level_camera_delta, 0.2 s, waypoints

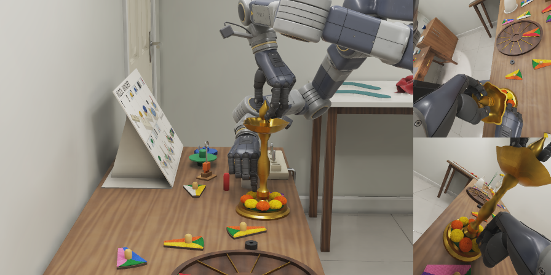R 114 503 1448, 4 94 -35, -18 -34 -92, 0, tips 21 44 81, 19 41 121, 6 43 74, -10 40 66, -22 39 60. L 138 302 1417, -15 97 19, -59 -24 77, 21, tips 16 -28 124, 24 -65 125, 5 -64 125, -10 -43 56, -22 -42 51. Base. Camera 1330, 0 25 97, 100 0 0

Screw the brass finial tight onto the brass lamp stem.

R500507501501500500500t501500500i500497499m500500500r500500500l500499500 L499500500500500500486t500491498i499504499m500504499r500500500l500500500 B500500500
